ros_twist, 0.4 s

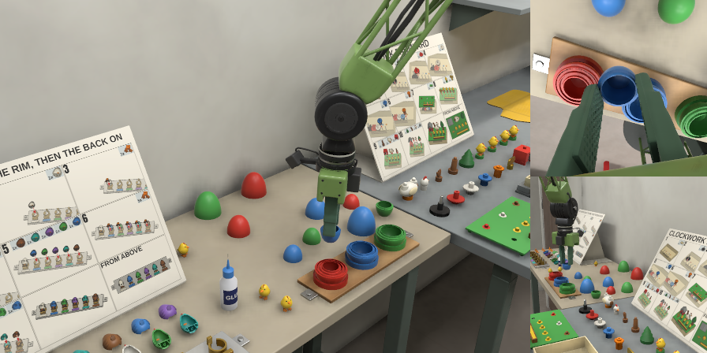R 726 94 80, 1 0 -100, 0 -100 0, 32. Base. Camera 636 1064 699, 19 -86 -47, -97 -22 1

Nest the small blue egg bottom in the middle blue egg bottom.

twist: {linear: {x: -0.127, y: -0.040, z: 0.001}, angular: {x: 0.00, y: 0.00, z: 0.00}}
gripper: {position: 0.027}
cmd_vel: {linear: {x: 0.000, y: 0.000}, angular: {z: 0.000}}
